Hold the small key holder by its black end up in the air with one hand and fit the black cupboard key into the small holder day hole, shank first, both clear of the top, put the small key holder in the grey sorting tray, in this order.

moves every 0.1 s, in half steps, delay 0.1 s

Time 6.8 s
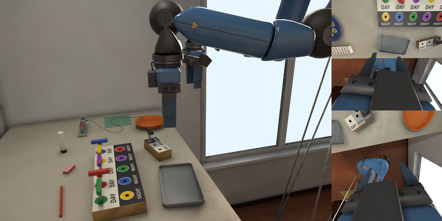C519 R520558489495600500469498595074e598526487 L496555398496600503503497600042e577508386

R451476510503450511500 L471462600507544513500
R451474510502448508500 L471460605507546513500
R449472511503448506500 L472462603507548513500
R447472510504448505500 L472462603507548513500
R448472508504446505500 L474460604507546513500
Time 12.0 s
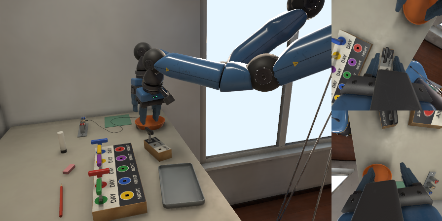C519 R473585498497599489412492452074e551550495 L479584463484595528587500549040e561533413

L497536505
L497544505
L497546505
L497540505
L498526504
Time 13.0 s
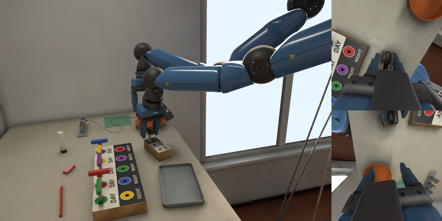C519 R473586498497599489412492452074e551550495 L478597465484595528587500549040e559529414

L500500500500500500460
hold
hold
hold
hold
hold
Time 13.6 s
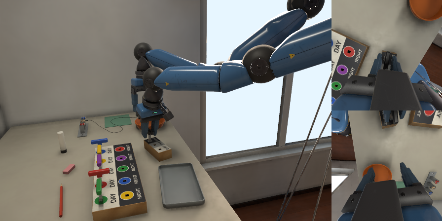C519 R473586498497599489412492452074e551550495 L478598465484595528587500549016e559528414

hold
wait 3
L500492500
L500484500
L500470500
L501456498
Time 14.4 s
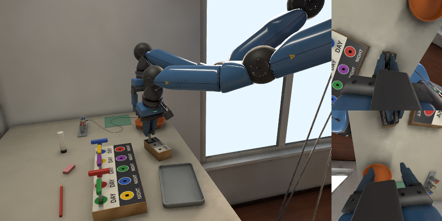C519 R473586498497599489412492452074e551550495 L478596465484595528587500549015e559529414

L501444489
R501500498 L502438476
R501500494 L502436454500502500500
R503504486 L504436434500504500500
R510510464 L504436420500504500500
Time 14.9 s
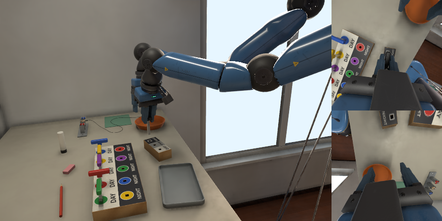C519 R473586498497599489412492452074e551550495 L478581459484595528587500549015e561534411

R514516440501498498500 L501436412500504500500
R519522417500498496500 L502438411501504498500
R523528406499500493500 L503440413499504497500
R525530407498500490500 L502450424498504499500
R523526415498498490500 L502460442
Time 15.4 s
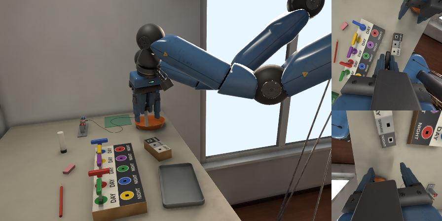C519 R478592477501599489413496452074e555555484 L479562434485594529589500545015e559538398

R516518436499498493500 L500476466
R511510458498500495500 L499488486
R506504480 L500496496
L501498498500502500500
hold
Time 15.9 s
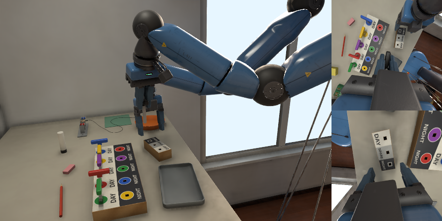C519 R481596465506599489413500451074e555555479 L479557427485595529590500544015e558538395

hold
R501508498
R501520498
R502534496
R502542496
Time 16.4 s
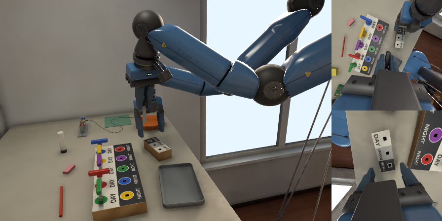C519 R481598464506599488413500451074e555555479 L479557427486595529590500544015e558537395

R502542496
R504538497
R503526499
R501514498
hold
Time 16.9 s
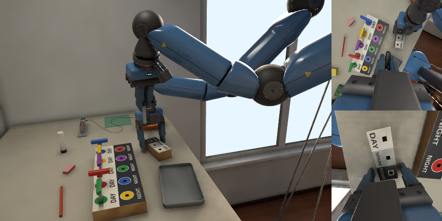C519 R481608464506599488413500451074e557557479 L479557427486595529590500544015e558537395

hold
hold
hold
R500500500500498500460
R500500500500498500460
R500498500500500500460
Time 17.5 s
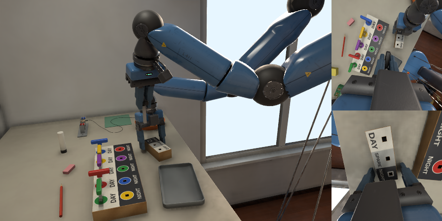C519 R481609464506599488413500450069e557557479 L479557427486595529590500544015e558537395

R502498501500502500460
R502498501500500500460
R500500500500500500490
R500500500500500500490
R500500500500500500490
hold
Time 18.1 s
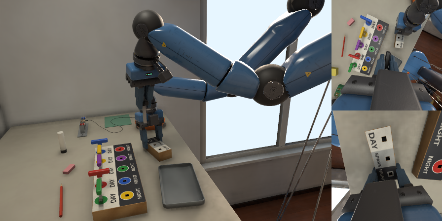C519 R481609464506599488413500451049e557557479 L479557427486595529590500544015e558537395

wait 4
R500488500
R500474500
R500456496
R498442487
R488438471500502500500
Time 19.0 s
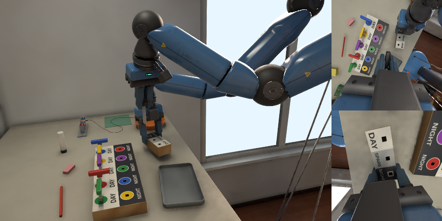C519 R481600462506599489413500451049e556555479 L479558427486595529590500544015e558537395

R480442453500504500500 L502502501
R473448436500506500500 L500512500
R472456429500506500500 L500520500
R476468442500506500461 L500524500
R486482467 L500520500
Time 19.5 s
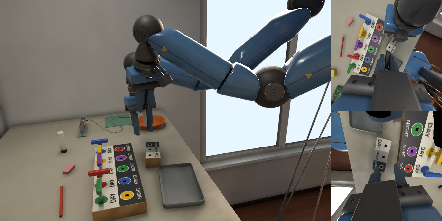C519 R475588448506599489411500455039e549547472 L479561427486595529590500544015e558538395

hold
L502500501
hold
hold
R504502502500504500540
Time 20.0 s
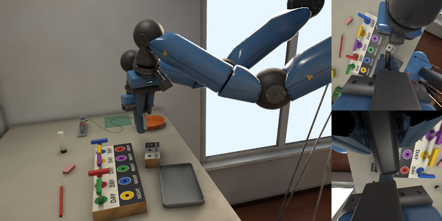C519 R474587446506599488410500456000e547544470 L479563427486595529590500544015e559540395

R506506506500508500540
R511510513500514500540
R516514517500520500540
R516516520500522500540
R516518520500524500540
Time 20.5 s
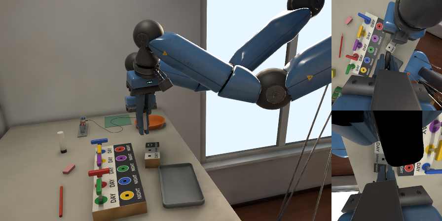C519 R476590448504599488405500468014e550548471 L479563427486595529590500544015e559540395

R516518520500526500540
R516520520500524500538
R516522517500522500500
R515526515500520500500
R510536510500514500500
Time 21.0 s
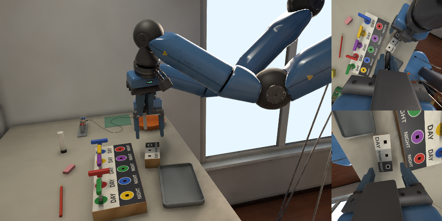C519 R480595454501599487401500490074e556555475 L479563427486595529590500544015e559540395

R506546506500508500500
R503548499
R502544496
R501532498500500500500
R500518500
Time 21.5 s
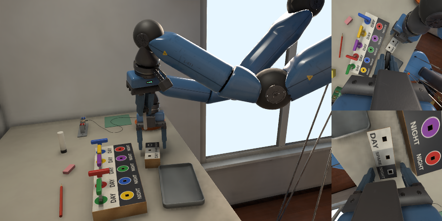C519 R482608454501599487400500495074e560559476 L479563427486595529590500544015e559540395

R500506500
hold
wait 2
R501500498500500500460
R501500498500500500460
R500498500500500500460
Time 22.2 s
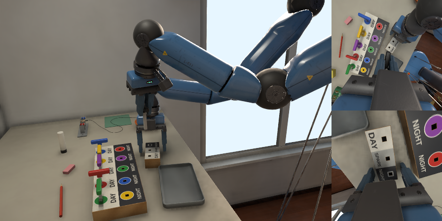C519 R482609454501599487400500495074e560559476 L479563427486595529590500544015e559540395

hold
R502498501500500500460
R502500501500500500460
R500500500500500500490
R500500500500500500490
R500500500500500500490
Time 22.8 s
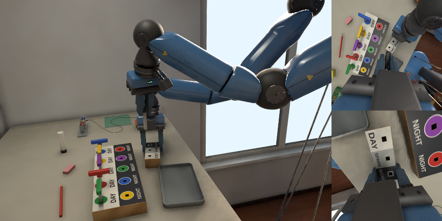C519 R482609454500599487400500495049e560559476 L479563427486595529590500544015e559540395

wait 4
R500488500
R500474500
R499456497500498500500
R497442494500492500500
R488436484500482500500
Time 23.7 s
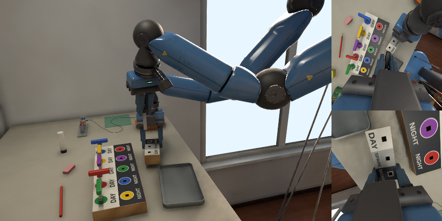C519 R481602454501599487400500494049e558557475 L479563427486595529590500544015e559540395

R479440475500472500500 L500500500
R472448467500462500500 L500504500
R470456463498458499500 L501508498
R476468469498466499500 L501510498
R484478480500478500500 L500510500
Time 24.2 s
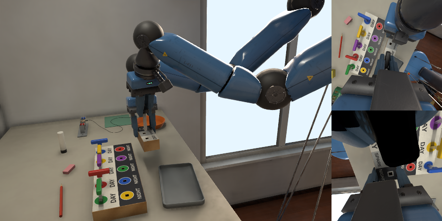C519 R475589447505599488406500466049e549547471 L479564427486595529590500544015e559540395

R492488489499488502500 L502508501
L502504501
R502498501
R502498501500500500500
R500498500
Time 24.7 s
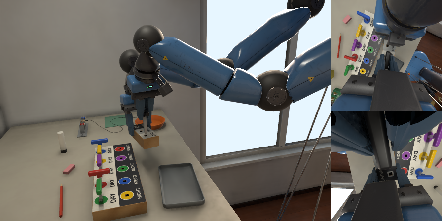C519 R473586444505599488410500456049e546543469 L479566427486595529590500544015e560541395

hold
hold
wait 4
L503498499
hold
hold
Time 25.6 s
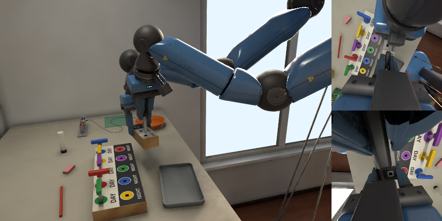C519 R473586444505599488410500456049e546543469 L479566427486595529590500544015e560541395

hold
L502500501
L502502501
L500506500
L500508500
L500508500
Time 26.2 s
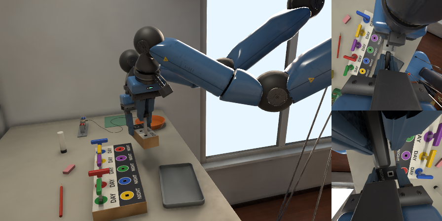C519 R473586444505599488410500456049e546543469 L479567427486595529590500544015e560541395

L500508500
L503508499
L503506499
hold
hold
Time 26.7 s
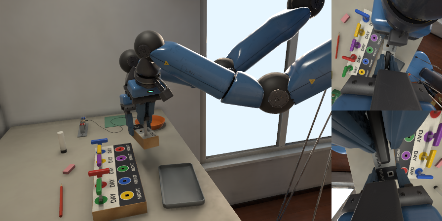C519 R473586444505599488410500456049e546543469 L479569427486594529590500544015e561542394

hold
L500506500
L500514500
L502520501
L502522501
L502518501
